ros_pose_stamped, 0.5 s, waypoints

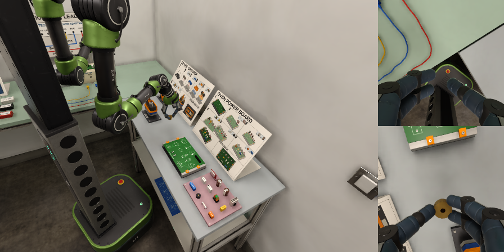R 411 -168 126, -3 -1 -100, -91 42 2, 15, tips 0 -16 145, 12 16 147, -12 16 147. L 345 387 192, 0 0 -100, 55 -83 0, 16, tips 0 17 146, 12 -16 147, -12 -16 147. Base. Camera -244 -851 847, 59 49 -64, 68 -73 7
right_pose: {position: {x: 0.4109, y: -0.1678, z: 0.1260}, orientation: {x: 0.538, y: -0.843, z: -0.004, w: 0.015}}
right_gripper: {position: 0.0146}
right_thumb: {thumb_x: 0.0000, thumb_y: -0.0158, thumb_z: 0.1449}
right_index: {index_x: 0.0115, index_y: 0.0160, index_z: 0.1469}
right_middle: {middle_x: -0.0115, middle_y: 0.0158, middle_z: 0.1468}
left_pose: {position: {x: 0.3455, y: 0.3868, z: 0.1920}, orientation: {x: 0.958, y: 0.288, z: -0.001, w: 0.000}}
left_gripper: {position: 0.0157}
left_thumb: {thumb_x: 0.0000, thumb_y: 0.0169, thumb_z: 0.1459}
left_index: {index_x: 0.0115, index_y: -0.0157, index_z: 0.1467}
left_middle: {middle_x: -0.0115, middle_y: -0.0162, middle_z: 0.1466}
base: {forward: 0.0000, left: 0.0000, turn_left: 0.000}

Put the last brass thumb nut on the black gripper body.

right_pose: {position: {x: 0.4160, y: -0.0314, z: 0.1552}, orientation: {x: 0.766, y: -0.643, z: -0.011, w: 0.020}}
right_gripper: {position: 0.0000}
right_thumb: {thumb_x: 0.0000, thumb_y: -0.0078, thumb_z: 0.1423}
right_index: {index_x: 0.0115, index_y: 0.0090, index_z: 0.1449}
right_middle: {middle_x: -0.0115, middle_y: 0.0088, middle_z: 0.1446}
left_pose: {position: {x: 0.3455, y: 0.3869, z: 0.1919}, orientation: {x: 0.958, y: 0.288, z: -0.001, w: 0.001}}
left_gripper: {position: 0.0156}
left_thumb: {thumb_x: 0.0000, thumb_y: 0.0168, thumb_z: 0.1459}
left_index: {index_x: 0.0115, index_y: -0.0155, index_z: 0.1463}
left_middle: {middle_x: -0.0115, middle_y: -0.0161, middle_z: 0.1462}
base: {forward: -0.0001, left: 0.0000, turn_left: 0.000}
